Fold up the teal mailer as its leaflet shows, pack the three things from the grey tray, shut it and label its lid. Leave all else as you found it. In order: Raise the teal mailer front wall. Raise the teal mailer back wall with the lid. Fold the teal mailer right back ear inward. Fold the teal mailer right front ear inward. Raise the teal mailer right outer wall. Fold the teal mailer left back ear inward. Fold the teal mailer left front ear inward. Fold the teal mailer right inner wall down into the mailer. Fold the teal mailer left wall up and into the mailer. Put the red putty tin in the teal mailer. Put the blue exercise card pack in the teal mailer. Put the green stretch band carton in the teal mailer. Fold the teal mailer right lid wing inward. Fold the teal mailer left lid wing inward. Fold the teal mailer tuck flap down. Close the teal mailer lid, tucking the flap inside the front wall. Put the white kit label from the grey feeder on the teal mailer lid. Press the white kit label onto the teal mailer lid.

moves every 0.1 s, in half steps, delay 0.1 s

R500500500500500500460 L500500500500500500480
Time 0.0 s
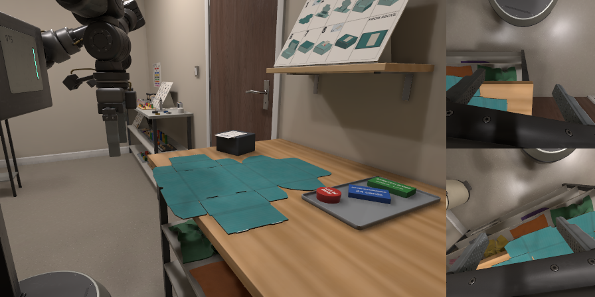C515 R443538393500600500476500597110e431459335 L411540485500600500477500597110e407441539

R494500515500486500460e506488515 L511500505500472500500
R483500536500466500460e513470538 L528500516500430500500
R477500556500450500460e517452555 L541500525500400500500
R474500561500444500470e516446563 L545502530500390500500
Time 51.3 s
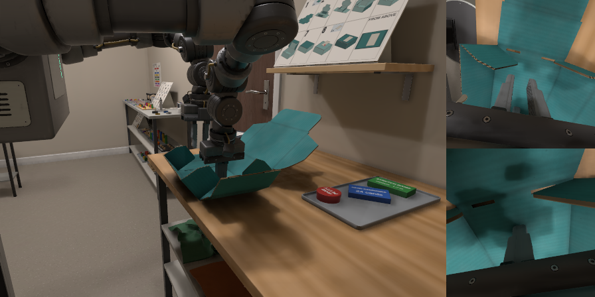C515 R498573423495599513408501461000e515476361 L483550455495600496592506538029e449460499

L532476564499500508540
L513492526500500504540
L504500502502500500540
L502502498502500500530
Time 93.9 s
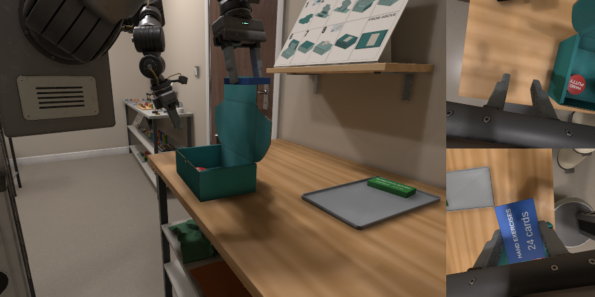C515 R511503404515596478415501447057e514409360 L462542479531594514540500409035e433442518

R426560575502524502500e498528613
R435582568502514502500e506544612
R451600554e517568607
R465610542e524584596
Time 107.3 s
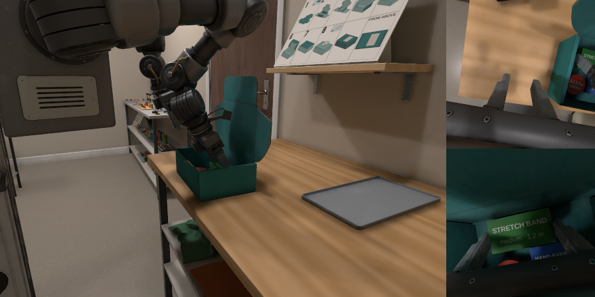C515 R500568442543588519540500409097e511460424 L462542479531594514540500408035e433442518

R498514500
hold
hold
hold
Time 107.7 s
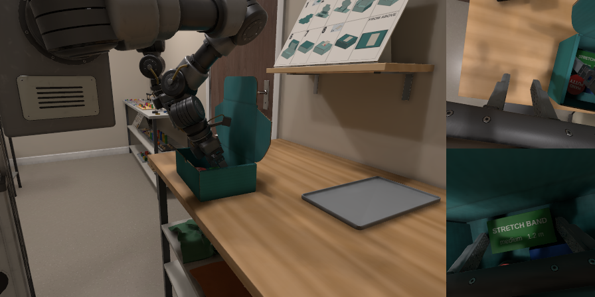C515 R500571442543588519540500409109e511464425 L462542479531594514540500408035e433442518

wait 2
R496472498
R493444495
R487432494
R481440492
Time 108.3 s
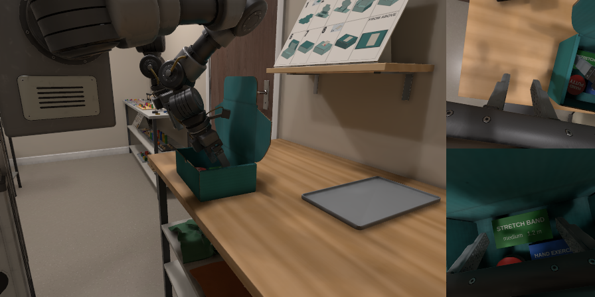C515 R499562441543588519540500409109e509456424 L462542479531594514540500408035e433442518

R487462494
hold
R500500500
hold
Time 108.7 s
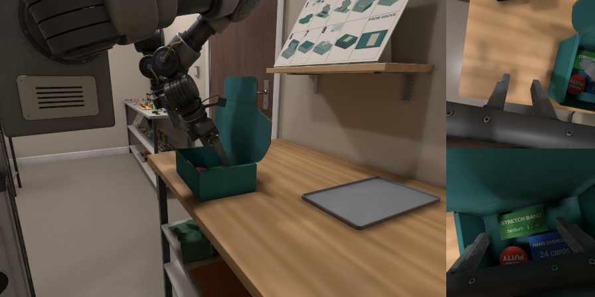C515 R497557441543588519540500409109e508452424 L462542479531594514540500409035e433442518

hold
hold
hold
R501500506 L500500504 B499500499
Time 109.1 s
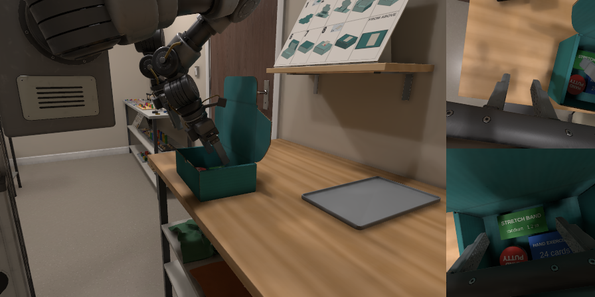C515 R497557441543588519540500409109e508452424 L462542479532594514540500408035e433442518

R503500508 L501500506500498500500 B497500495
R505498511500498500500 L503500510 B495500491
R506498513e500494496 L504498513500498500500 B494500488
R510498519500496500500 L504498515500496500500 B492500486
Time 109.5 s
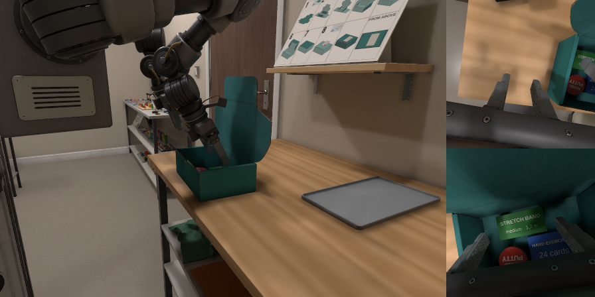C515 R497557440543588518539500408109e508452421 L463542479532594514540500408035e433442518

R511500528500496500500 L503500521500496500500 B490500483
R508500533500494500500 L501500526500496500500 B489500481
R508500535500494500500 L501500528500494500500 B489500479
R509498539500494500500 L500500532500492500500 B488500478
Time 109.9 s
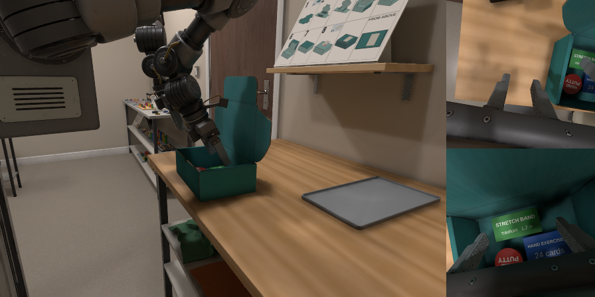C515 R498557437544588517537499407109e506451409 L464542477532594513537500407035e433443517

R511500544502492500500 L500500534500492500500 B488500478
R508500545502490500500 L496500534500492500500 B488500478
R506500545500492500500 L494500535500492500500 B488500478
R505498543500492500500 L494500535500490500500 B488500480
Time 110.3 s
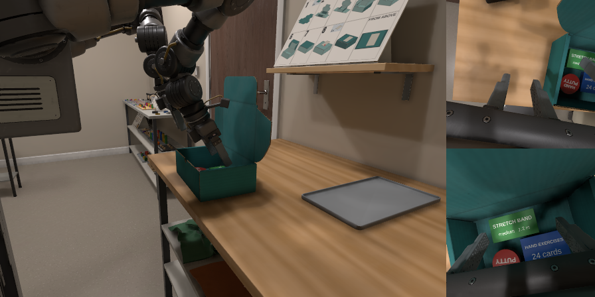C515 R499557436544588517537500407109e504452401 L465542476532594512536500407035e432444517

R502498545500492500500 L494500533500490500500 B489500482
R503500543502492498500 L492500531502492500500 B491500484
R502500536502492500500 L492500529502494500500 B493500486
R502500531500492500500 L491500525500494500500 B494500489
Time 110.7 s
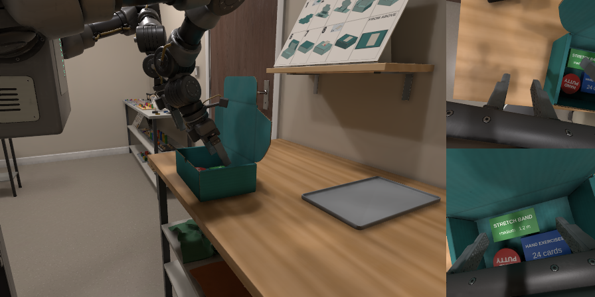C515 R498557437544588518537500407109e498454393 L465542477532594513537500407035e431445517

R499500526500494500500 L490500519500494500500 B496500493
R493500521500496500500 L488500515500496500500e489492507 B498500497
R494500517500496500500 L490500513500496500500e491492505
R497500512 L493500509
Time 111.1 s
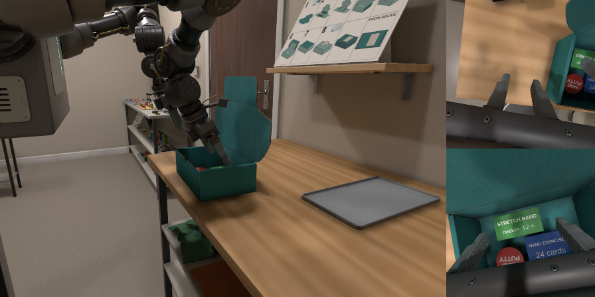C515 R497557439543588518539500408109e496455392 L463542478532594513539500408035e429445518

R497500508 L495500505500498500500
L496498501
hold
hold
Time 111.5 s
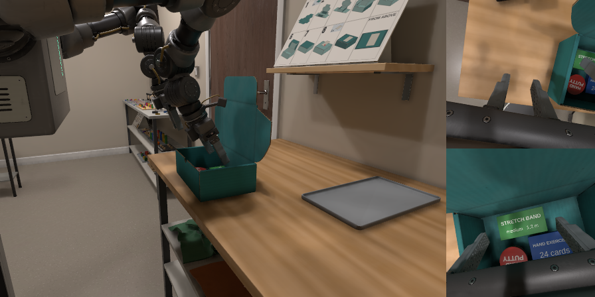C515 R497557441543588518540500408109e496455393 L462542479531594514540500408035e428444519

R500500500 L500500500
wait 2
L500500500
R499494496500500500493
R493464477500500504500
R490434452497500508461
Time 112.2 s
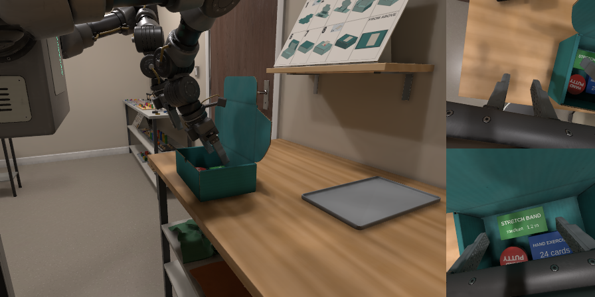C515 R497557441543588519540500408109e496454393 L462542479531594514540500408035e428444519

R491434426494500513500
R496450405492502517460
R501470393492502517463e538462402
R503480392494500515471e535470398
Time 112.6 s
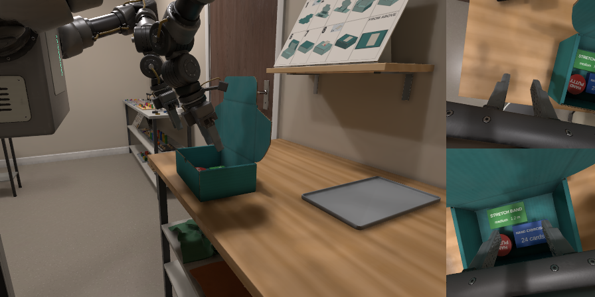C515 R495545427536592516540500408059e501443380 L462542479531594514540500408035e428444519

R506490390494500515500e533482395
R510494388494502513469
R534492391
R559488399497500506500 L501500492
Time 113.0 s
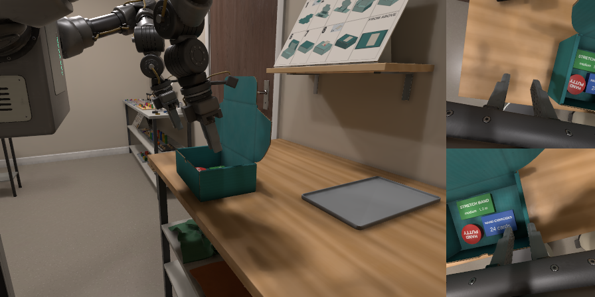C515 R497542402526596512539500408009e509439351 L462542479531594514540500408035e428444519

R583486416501500512500 L510500465500500498500
R601488436503500521500 L521502432
R613490470507498527500e501528393 L527508415502502496500
R616492504506498531500e503522458 L527516413503502494500
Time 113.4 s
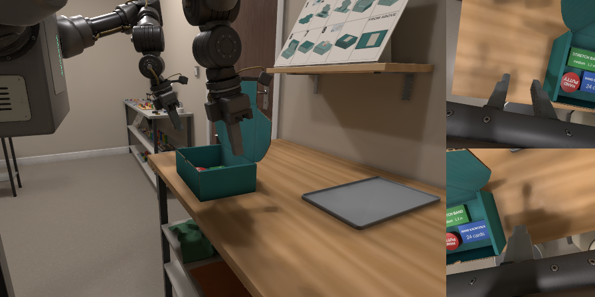C515 R515539386516598513539506408000e511444322 L464543470533594514540500408035e438443507

R599492549506498531500 L524532424503500492500
R572494582506498531500 L520544440503500492500
R529498606508498531500 L510534465
R493502608506498529500 L504512486
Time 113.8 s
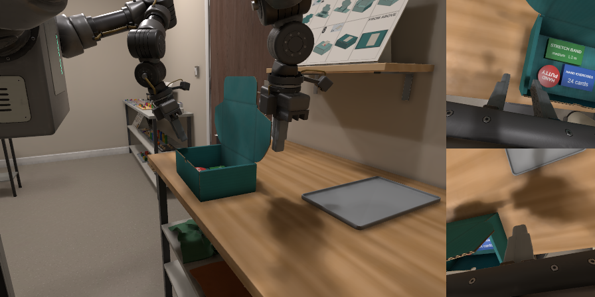C515 R532538394496598517538518409000e513447328 L469548456537592516539500408035e449448493

R481502572504498517500
R488498529
hold
hold
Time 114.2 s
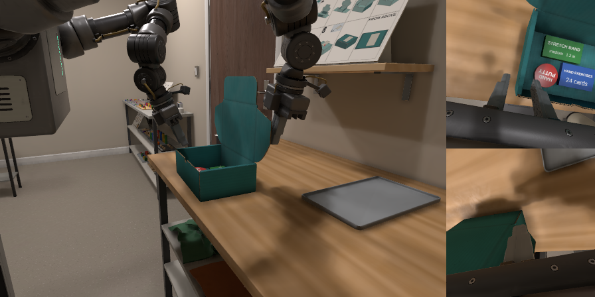C515 R531538409482596520536525410000e515451341 L469550455537591516539500408035e451449490

hold
R500500502
hold
R500500502
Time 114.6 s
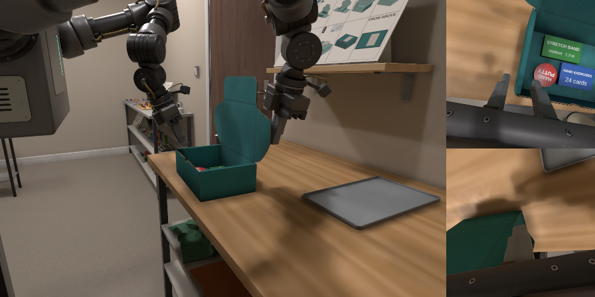C515 R531538409482596520536526410000e515451341 L469550455537591516539500408035e451449490

R500502502 L500500500
hold
hold
hold
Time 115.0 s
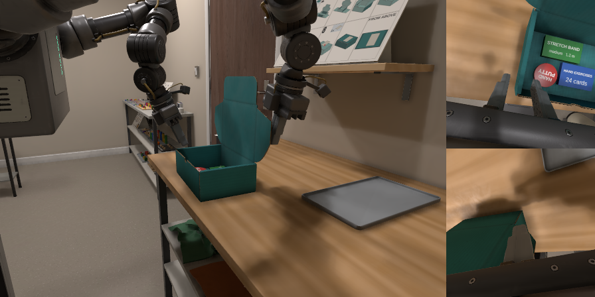C515 R531539409483596520536526410000e515451341 L469550455537591516539500408035e451449491

hold
R502498498
R504498499500500502500 L502502498500500500491
L508522501
L515544506
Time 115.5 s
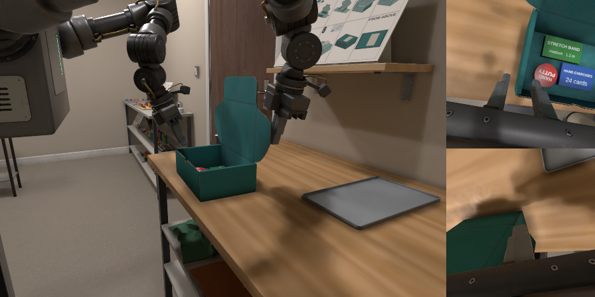C515 R531538409482596520536526410000e515451342 L470550455537591516539500408026e451451491

L521556511e509550511
L521552511500500500474
L511532505
hold
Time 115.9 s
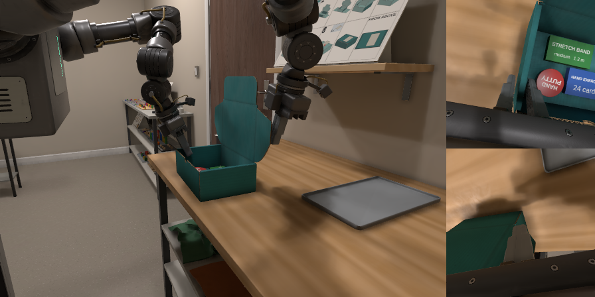C515 R531539409482596520536526410000e515452342 L473560456537591516539500408012e452458492

hold
L500510502
L500512502
R498500500 L502514502
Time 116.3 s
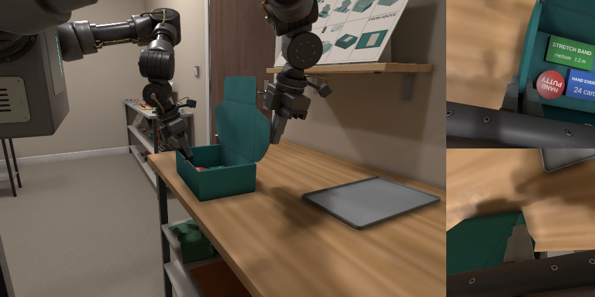C515 R531538409482596520536526410000e515452342 L473561456537591516539500408009e452459493

R483500488501500494500 L502516502
R465500475501500488500e498486451 L502518502
R449500475505500472500e494478439
R439500486509500457500
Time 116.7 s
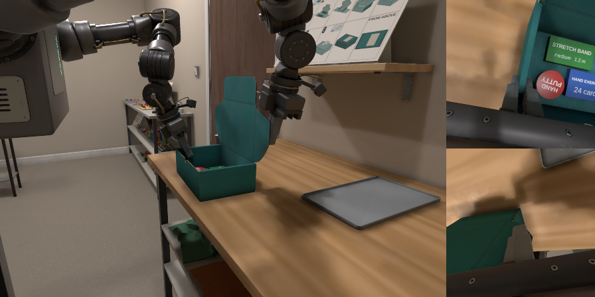C515 R527538407486597521537525410000e515450337 L473561456537591516539500408009e452459493

R433500506510500449500
R434498526510502449500
R442498545510502453500
R454498559509502459500
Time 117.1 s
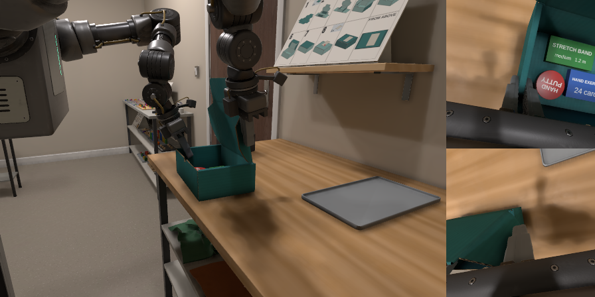C515 R513538407523593528543516411000e513445339 L474561456538591516538500408009e452460493

R471498567506504465500
R487500571506504468500 L500518502500498500500
R503502571505502472500e465494617
R519504561505502476500
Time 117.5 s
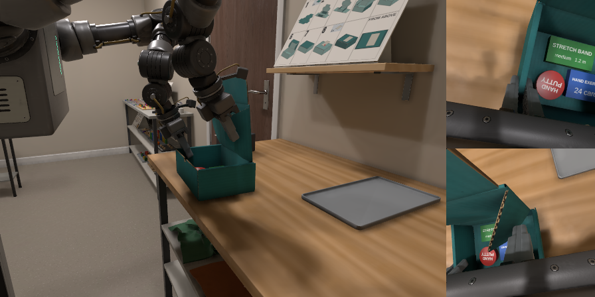C515 R508538418544584531544510411000e509442359 L474561456538591516539500408009e452460493

R526502548504502484500
R528502534
R527502524
R524502517
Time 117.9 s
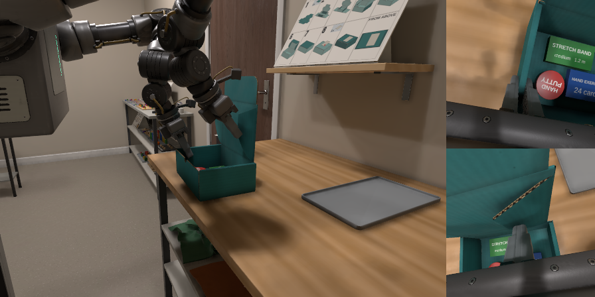C515 R512538427554578532544507411000e505443370 L474561456538591516539500408009e453460493

hold
hold
hold
R498502498
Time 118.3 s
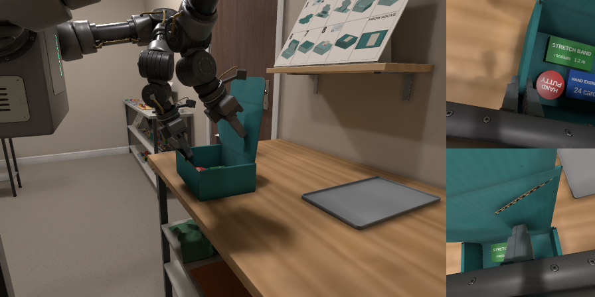C515 R514538429554578533544507411000e506444369 L474561456538591516539500408009e453460493

R475504477498500504500
R447506453493502507500
R431508437491502511500e482472514
R434512433490502513518 L500518502500500502525
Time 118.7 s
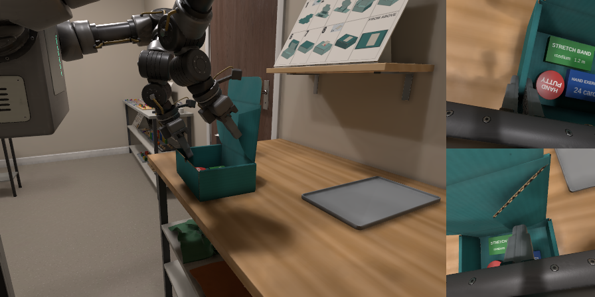C515 R509538424552580531544506410000e505443370 L474561456538591516539500408009e453459493

R438520430488504515500
R444530429486504516536 L498512500
R458548434484504518500 L486478496
R472562448484504518500 L474438497500500502495
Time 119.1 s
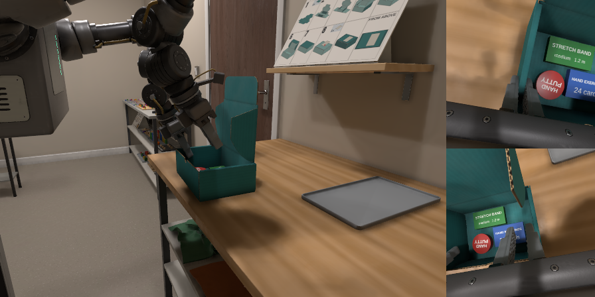C515 R496542410545586524542504409025e503440372 L474561456538591516539500408009e453459492

R491564473488502513490 L475410525
R507560493e523556497 L480414560498500500480
R517558506 L495440592491500505500
R519554512498500500474 L513460608486500512500e383486643
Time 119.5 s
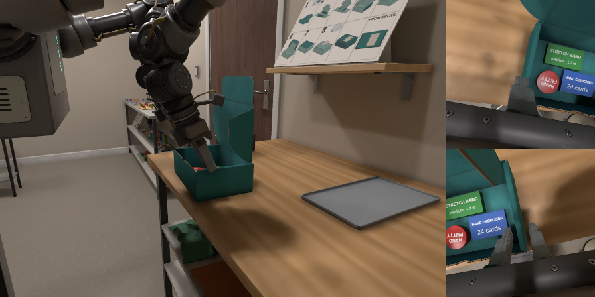C515 R493554403537591517540501408026e508450371 L469546461538591516539500408000e445446499

R513534510 L533476609480502518500e383508627
R506514501500500500500 L551480595475504519500
R502512498 L569484577473504521500
R502514498 L584488557473504521500
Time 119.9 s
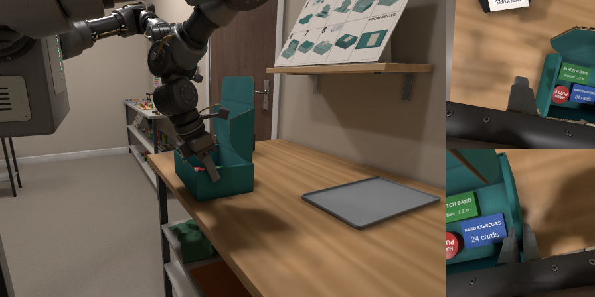C515 R496560405537591516540500408009e510457370 L476539484526597501539491408000e421448526

R502516498 L593494528473502521500
R502518498 L591498497473502521500
L582500456475502521500
L563502427477502519500
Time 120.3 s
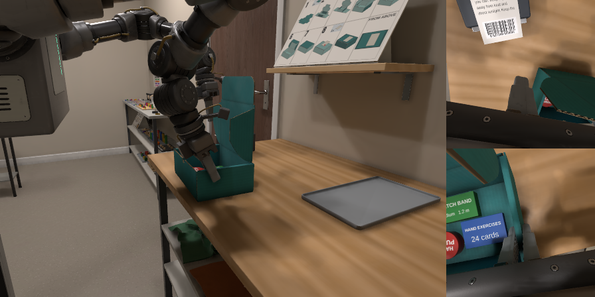C515 R496560405537591516540500408009e510457370 L492538489512598484539480410000e428451522

L520504438489502509500
L474502469503500494500e482496518
L448502479517500478500e450480544
L448500465525500465500
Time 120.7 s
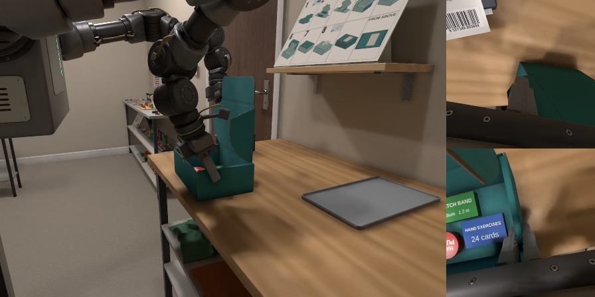C515 R496560405537591517540500408009e510457370 L495538478507597477539476411000e433452518

L458500446530498457500
L474498432530498455500
L493498427527498459500
L511500427525498465500
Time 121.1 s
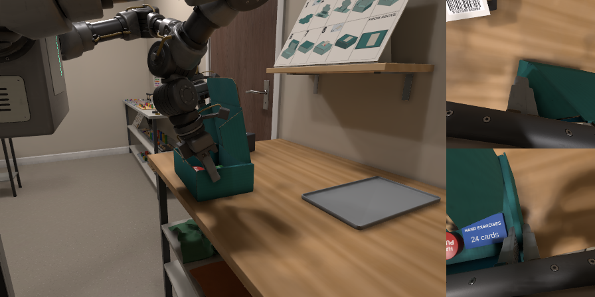C515 R496561405538591517540500408009e510457370 L487538469533594495535483408000e431449518

L531506431524496473500
R502518500 L544502441521496476500
L552502452517496478500
L556502471515498480500e542502423
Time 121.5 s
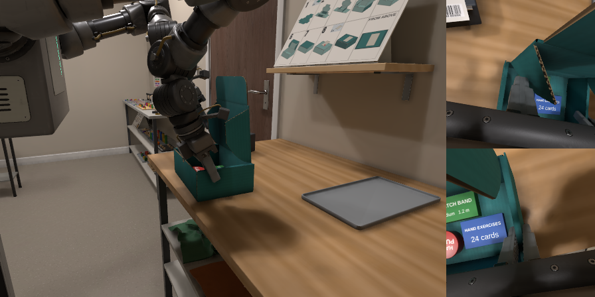C515 R496561405538591517540500408009e510457371 L491538456553584510534490407000e445447500

L554504489510498487500
L549502498505500493500
L538504505
L528502505
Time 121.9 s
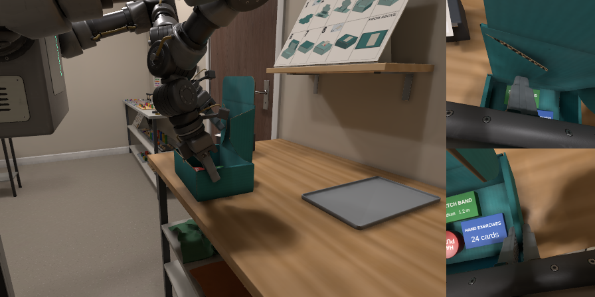C515 R496561405538591517540500408009e510457371 L501538452561577517535493406000e451448489

L516502504
L510502503
hold
hold
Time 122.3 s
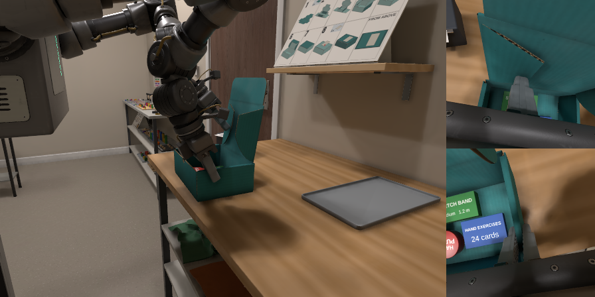C515 R496561405538591517540500408009e510457371 L504538453561577517534493406000e451449490

hold
L462474483
L423444468498498502500e483416458
L422422464485488508500e462388465
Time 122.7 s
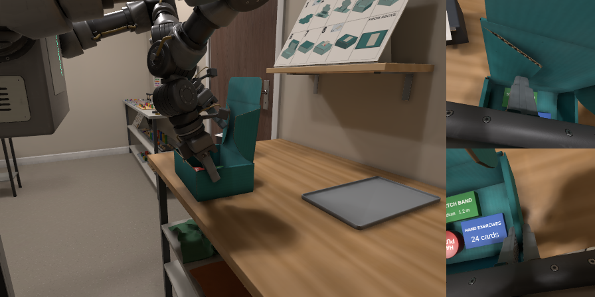C515 R496561405538591516540500408009e509457371 L496533450561577516534492406000e449442487

L447416471470474514500e445400501
L474416481457464521500
L487416488448458526500
L501420490446456528500
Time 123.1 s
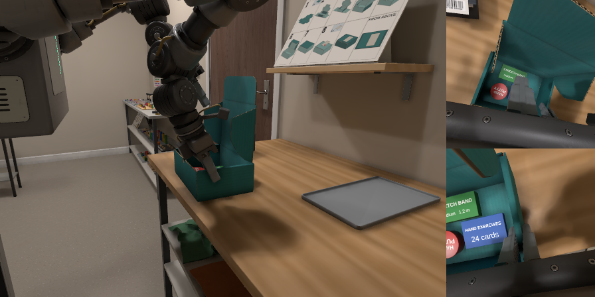C515 R496561405538591517540500408009e510457371 L488517446551586509553477418000e441428488

L511422491444454525510
L523430493444456525508
L530436500444456525516
L538448503446456526500
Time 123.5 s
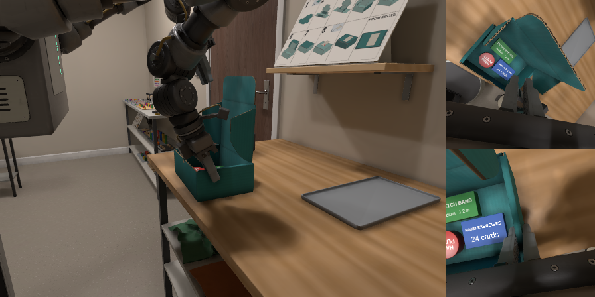C515 R496561405538591517540500408009e510457371 L491500444533593484582463456006e431427503

L544456505446456526522
L548468506446456526500
L551478508446456526517e504548535
L553488509447456524500
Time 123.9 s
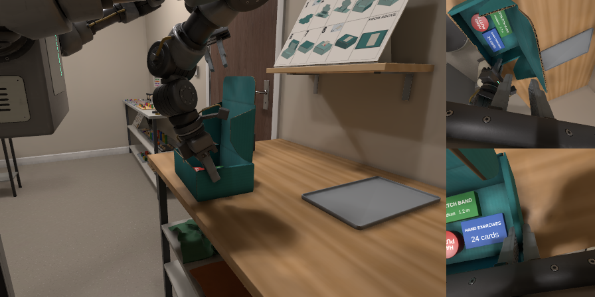C515 R496561405538591517540500408009e510457371 L499493445526589462595469493035e431433509

L551498510447456524511
L549508508447456524500
L545514508451460522500
L530510506468474514500
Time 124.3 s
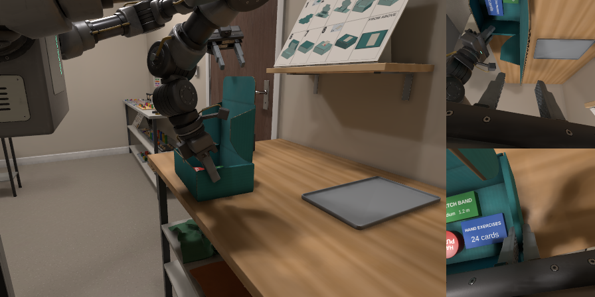C515 R496561405538591517540500408009e510457371 L508493447527574439595491531049e432447516

L514506502
hold
hold
L504502500500500500500
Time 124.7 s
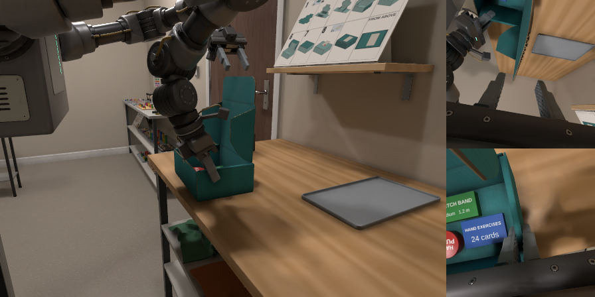C515 R496561405538591517540500408009e510457371 L511493447529569434592498539049e433454519

L498518500500500500485
L489546495500502502500
L487562492499502506470
L494562497497500508500
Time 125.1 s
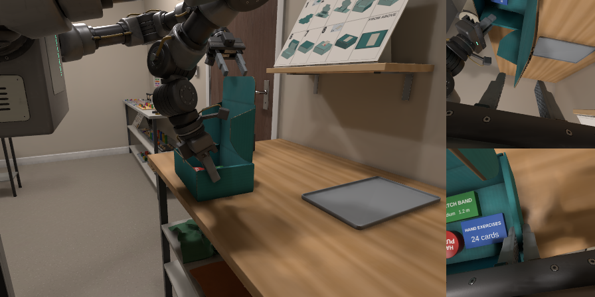C515 R496561405538591517540500408009e510457371 L508501446528570434592500539034e433458520

L502544500497500506466
L504522500498500504500
hold
hold
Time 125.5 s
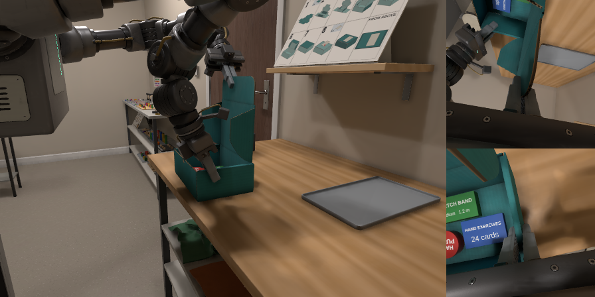C515 R496561405538591516540500408009e510457371 L508506446526569433592503539002e433462521

L497508496508502481500
L481510490525502443500e455506541
L468516484537500416500e441516551
L462522481542502404500
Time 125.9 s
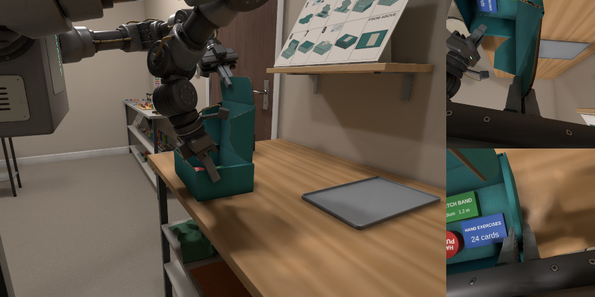C515 R496561405538591516540500408009e510457371 L505506445544567441589475538002e429462525

L470526484539502410500
L479528487534502422500
L487526490529504433500
L489524491524504440500
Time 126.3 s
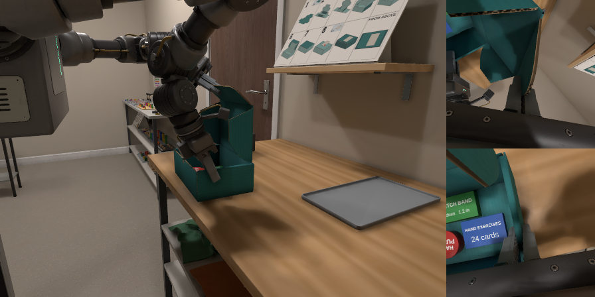C515 R496561405538591517540500408009e510457370 L499510442579542456556420524002e421474532

L493524491521502448500
L497522496520500452500e448670483
L498522498520500454500
L500522498520500450500
